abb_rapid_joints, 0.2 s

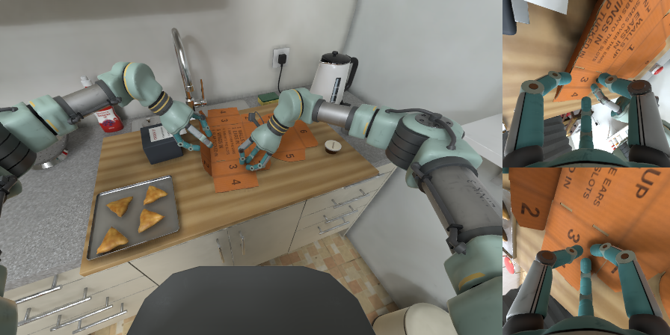R joints 85 20 -94 72 -87 72 -74, 569 15 52, -7 54 -84, 12 -83 -55, 15, tips 0 -14 147, 14 8 147, -14 7 147. L joints 87 40 -85 81 -94 80 -6, 596 147 119, 10 -53 -84, 93 -26 28, 46, tips 0 30 147, 29 -18 147, -26 -15 147. Torso joints 403. Base. Head 0 47. Camera 102 2 527, 68 0 -73, 0 -100 0
T_ROB_R: MoveAbsJ [84.9,20.3,-93.5,72.4,-86.9,72.0,-73.7], vmax, fine, tool0;
T_ROB_R: g_MoveTo 14.7;
T_ROB_R: Set_thumb [0.0,-14.5,146.7];
T_ROB_R: Set_index [14.2,7.7,146.6];
T_ROB_R: Set_middle [-13.7,7.0,146.8];
T_ROB_L: MoveAbsJ [87.2,39.9,-84.6,80.5,-94.2,80.3,-5.7], vmax, fine, tool0;
T_ROB_L: g_MoveTo 46.0;
T_ROB_L: Set_thumb [0.0,30.0,146.9];
T_ROB_L: Set_index [28.6,-17.5,146.7];
T_ROB_L: Set_middle [-25.6,-14.8,146.6];
Set_torso [402.5];
Set_base [0.0,0.0,0.0];
Set_head [0.0,46.9];

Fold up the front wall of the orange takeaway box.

T_ROB_R: MoveAbsJ [84.0,19.8,-93.9,71.4,-86.9,71.9,-74.2], vmax, fine, tool0;
T_ROB_R: g_MoveTo 33.2;
T_ROB_R: Set_thumb [0.0,-14.3,146.6];
T_ROB_R: Set_index [25.1,15.8,152.1];
T_ROB_R: Set_middle [-20.2,21.0,150.8];
T_ROB_L: MoveAbsJ [89.0,34.3,-87.5,81.1,-100.9,78.9,10.1], vmax, fine, tool0;
T_ROB_L: g_MoveTo 45.3;
T_ROB_L: Set_thumb [0.0,29.8,146.2];
T_ROB_L: Set_index [27.7,-16.8,148.0];
T_ROB_L: Set_middle [-25.1,-14.5,146.6];
Set_base [0.0,-0.1,0.0];
Set_head [-0.2,46.9];
